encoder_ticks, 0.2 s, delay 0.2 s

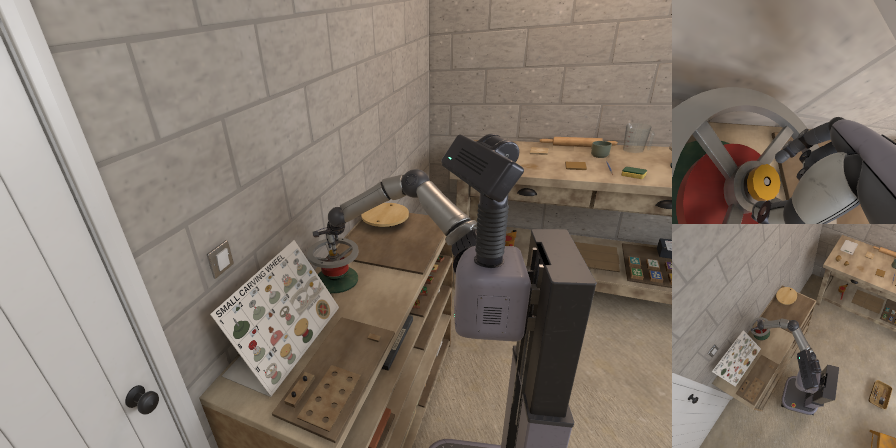R joints 135 41 14 80 -87 -53 93, 568 -414 152, 3 4 -100, 43 -90 -2, 25, tips 8 13 104, 15 65 106, 6 37 55, -8 35 49. Torso joints 784. Base. Camera 179 890 976, 24 -85 -47, -97 -21 -11
3589,2513,2203,2963,1064,1444,3104,25,8,13,104,15,65,106,6,37,55,-8,35,49,784,0,0,2048

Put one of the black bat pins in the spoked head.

3662,2488,2235,3105,1018,1463,3085,27,12,12,104,13,67,105,6,37,61,-8,34,54,784,0,0,2048
